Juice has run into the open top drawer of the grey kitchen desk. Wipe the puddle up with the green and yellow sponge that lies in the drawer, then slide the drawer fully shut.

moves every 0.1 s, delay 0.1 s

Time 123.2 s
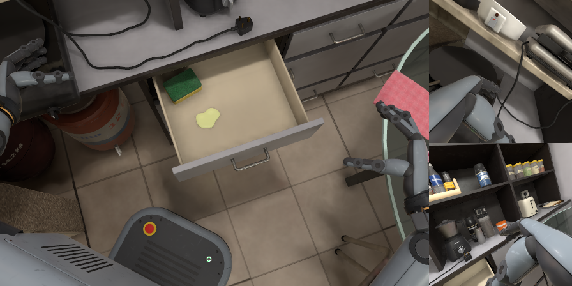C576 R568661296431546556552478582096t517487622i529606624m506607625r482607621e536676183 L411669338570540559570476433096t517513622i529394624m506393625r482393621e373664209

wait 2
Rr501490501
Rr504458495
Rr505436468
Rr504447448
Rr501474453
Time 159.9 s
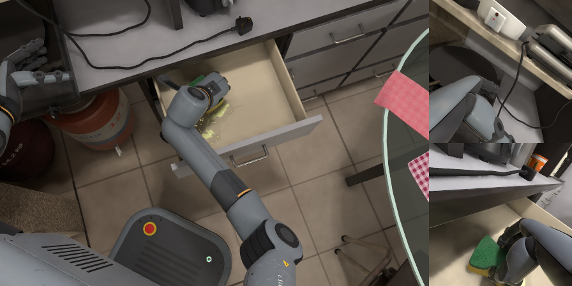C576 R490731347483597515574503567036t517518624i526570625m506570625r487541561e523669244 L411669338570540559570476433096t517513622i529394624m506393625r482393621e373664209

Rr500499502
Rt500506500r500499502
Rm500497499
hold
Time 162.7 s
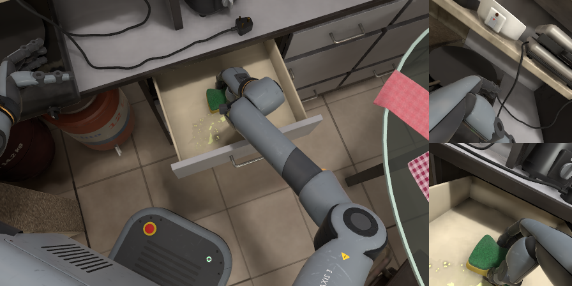C576 R503732344480597490467502595039t518516624i526571625m506571625r487540565e552645251 L411669338570540559570476433096t517513622i529394624m506393625r482393621e373664209

R505502479499482499500
R504502476499482499500
R502501474499482500500
R500501473499482501500
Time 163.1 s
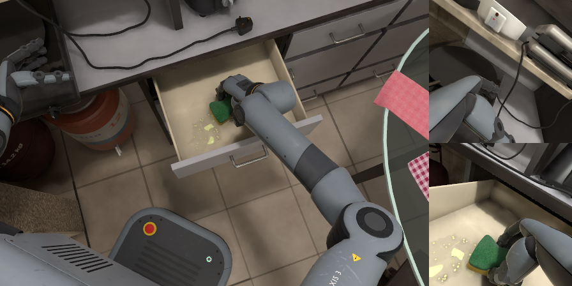C576 R505732335484598486444502583039t517516624i526571625m506571625r487540565e556642249 L411669338570540559570476433096t517513622i529394624m506393625r482393621e373664209

R498502474499484500500
R495502476499486500500
R489502478499490500500e504499497
R483502481499493500500e503497498
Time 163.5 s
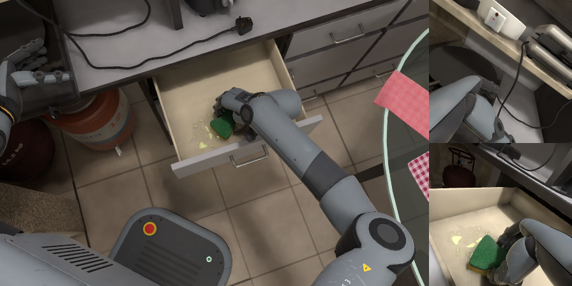C576 R504732325487598483427502568039t516516624i526571625m506571625r487540565e559642246 L411669338570540559570476433096t517513622i529394624m506393625r482393621e373664209

R479502483499495500500
R476502486499497500500
R475502489
R475501493500501500500
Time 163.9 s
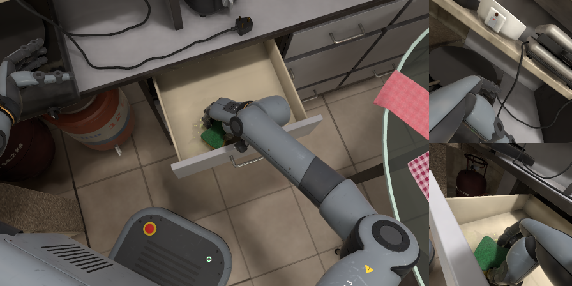C576 R495732318488598481423503564039t516515624i526570625m506571625r487540565e559642246 L411669338570540559570476433096t517513622i529394624m506393625r482393621e373664209

R477502499500506500500
R480502505500511501500
R486501510500512501500
R493501514500511501500
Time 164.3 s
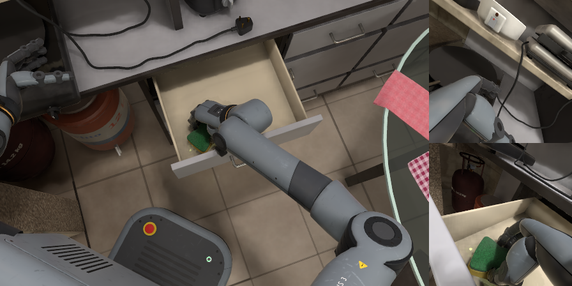C576 R487732319486597482430503571039t516514624i526570625m506570625r487540565e557644246 L411669338570540559570476433096t517513622i529394624m506393625r482393621e373664209

R500501520500512500500
R504501525500514500500
R503502527501515500500
R500501526501516500500e487511504
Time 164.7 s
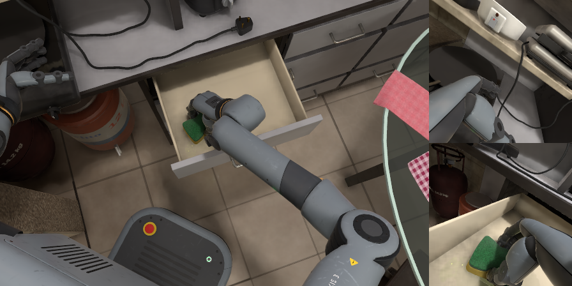C576 R486732328483597485445503583039t517514624i526570625m506570625r487540565e553647248 L411669338570540559570476433096t517513622i529394624m506393625r482393621e373664209

R496501523501515500500
R492502519501512500500
R488501516500511500500
R486501514500510500500
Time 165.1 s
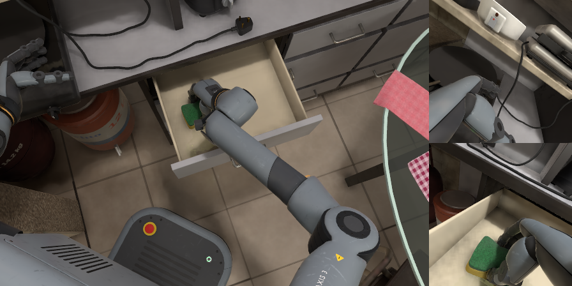C576 R484732337480597489462503592039t517514624i526570625m506570625r487540565e546652249 L411669338570540559570476433096t517513622i529394624m506393625r482393621e373664209

R490502509501507500500
hold
hold
hold
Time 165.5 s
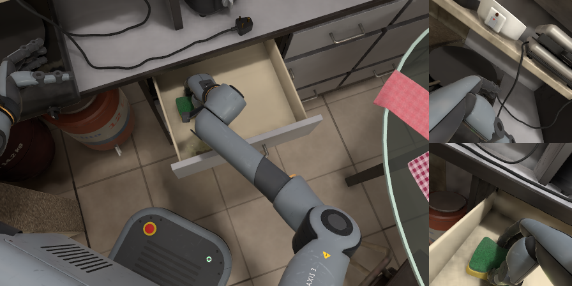C576 R481732340480597490470503595039t516514624i526570625m506570625r487540565e543655249 L411669338570540559570476433096t517513622i529394624m506393625r482393621e373664209

hold
hold
R500501500
hold
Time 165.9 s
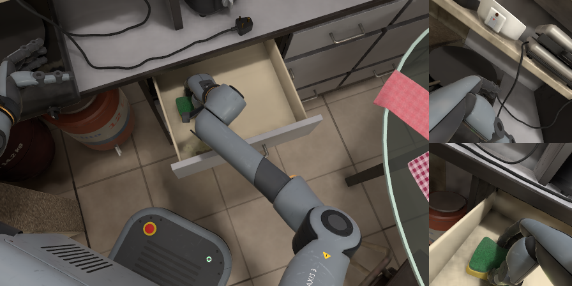C576 R481732340480597491470503595039t516514624i526570625m506570625r487540565e543655249 L411669338570540559570476433096t517513622i529394624m506393625r482393621e373664209

hold
hold
hold
hold
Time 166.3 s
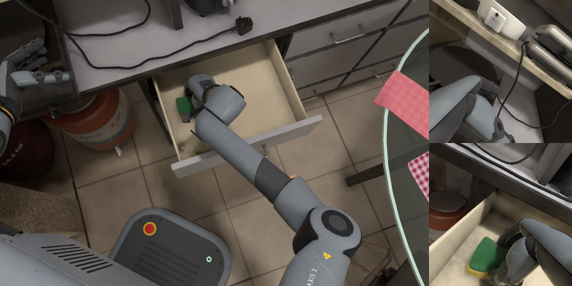C576 R481732340480597491470503595039t516514624i526570625m506570625r487540565e543655249 L411669338570540559570476433096t517513622i529394624m506393625r482393621e373664209

hold
hold
R500500500
hold
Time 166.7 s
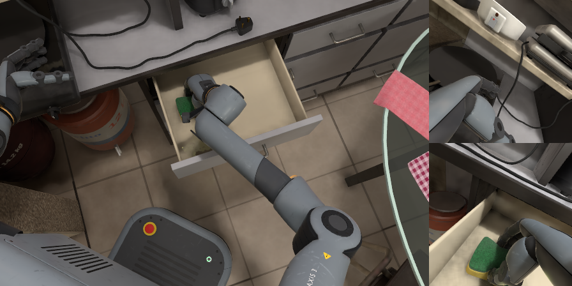C576 R481732340480597491470503595039t516514624i526570625m506570625r487540565e544655249 L411669338570540559570476433096t517513622i529394624m506393625r482393621e373664209

hold
hold
hold
Rt500503500i500503500m500503500r500500501
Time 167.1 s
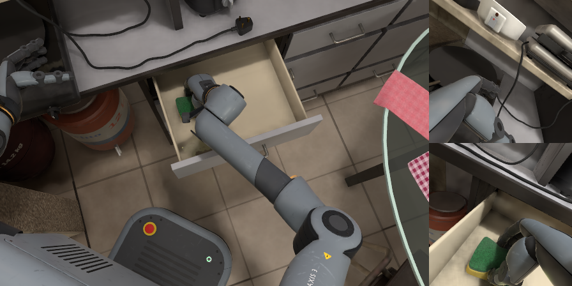C576 R481732340480597491470503595039t516514624i526570625m506570625r487540565e544655249 L411669338570540559570476433096t517513622i529394624m506393625r482393621e373664209

Rt500495500i501513500m500513500
Rt501489500i502519500m500519500r500500502
Rt501490499i502518499m500517499r500500501
Rt501492499i501511499m500511499
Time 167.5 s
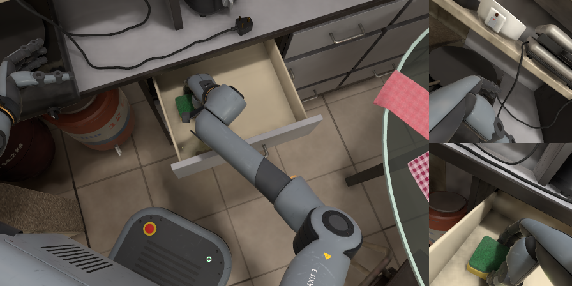C576 R481732340480597491470503595062t517506624i527585625m506585625r487540566e544655249 L411669338570540559570476433096t517513622i529394624m506393625r482393621e373664209

Rt500495499i500504499m500504499
Rt500498500
R501498500t500501500i500499500m500499500
R502488499
